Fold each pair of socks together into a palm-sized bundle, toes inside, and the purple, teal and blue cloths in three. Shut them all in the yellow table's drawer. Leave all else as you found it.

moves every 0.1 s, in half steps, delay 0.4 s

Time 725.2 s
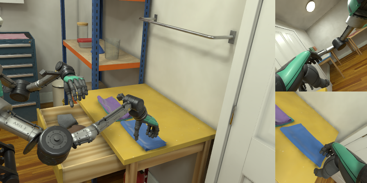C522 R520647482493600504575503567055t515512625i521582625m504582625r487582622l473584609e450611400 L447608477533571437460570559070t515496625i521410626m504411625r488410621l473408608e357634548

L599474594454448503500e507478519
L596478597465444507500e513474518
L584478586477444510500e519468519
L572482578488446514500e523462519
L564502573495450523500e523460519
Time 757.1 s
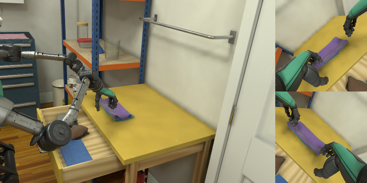C522 R471639531497600505574499567056t515512625i521582625m504583625r487583622l473585609e439623432 L446641574504600492405501470053t515486624i521419626m504417625r488417622l474418611e335592578

R520512523500500502500 L518512524501500504500
R510506511 L508506511
hold
hold
hold
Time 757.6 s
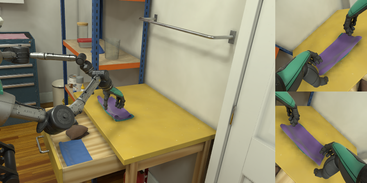C522 R479644542492600502574505567055t515512624i521582625m504582625r487583622l473585609e438615446 L454645586498600491405495469054t515487624i521418626m504418625r488417622l472416609e347593576

hold
R502500498
hold
R500500498
hold
hold
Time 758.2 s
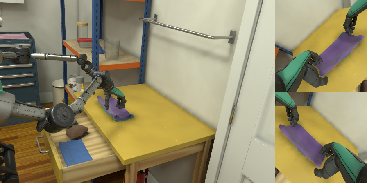C522 R480644543492600502574505567055t515512624i521582625m504582625r487583622l473585609e438614447 L455646587498600492405495469054t515488624i521418626m504418625r488417622l472416609e348593576

hold
R502512500498500502500 L502510502500500502500
R502524502496500503500 L505524503499500504500
R505534503 L505534503
R505536503 L505538503
R502536502 L504536501
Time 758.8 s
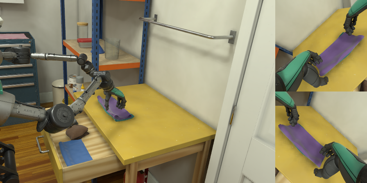C522 R480644543492600502575505567055t515512624i521582625m504582625r487583622l473585609e438614447 L455646587498600492405495469054t515488624i521418626m504418625r488417622l472416609e348593576

R500530500 L502532500
R500524500 L500526500
R500520500e502500498 L500520500
R500516500e503496495 L500514500
R500510498e505496495 L500510500
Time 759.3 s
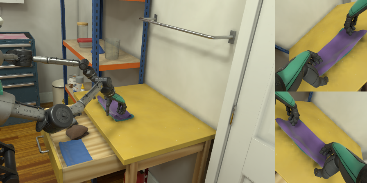C522 R481653544490600501574507566055t515512624i521582625m504582625r487583622l473585609e436615448 L456655588496600491405493469054t515488624i521418626m504418625r488418622l472416609e351596575

R500506500e506496497 L500506500
R500506500e508496497 L500504498
L500502500
hold
Rm499501501
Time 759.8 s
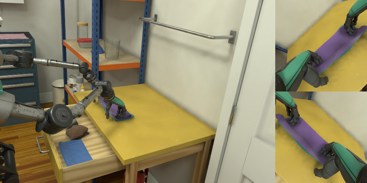C522 R481658544491600501574506566055t515512624i521582625m504582625r487583622l473585609e436616448 L456659588496600491405493469054t515488624i521418626m504418625r488418622l472416609e352598574

Lm500499500
hold
L500502498
R497504496r500500499 L498502498
R495504495 L495502497
R491504495m500501500 L493502495
R489504494 L489500494m500500501
R487504492r500500501 L487500494
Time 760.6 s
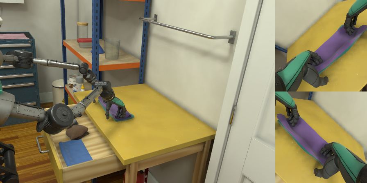C522 R481658544491600501574506566055t515512624i521582625m504581625r487582622l473585609e437615447 L456660587496600491405493469054t515488624i521418626m504418625r488418621l472416609e352599574

R486504490 L487502494
R486504490 L487502492
R487504492m501498501 L487502494
R489504494 L489502496m500501500
hold
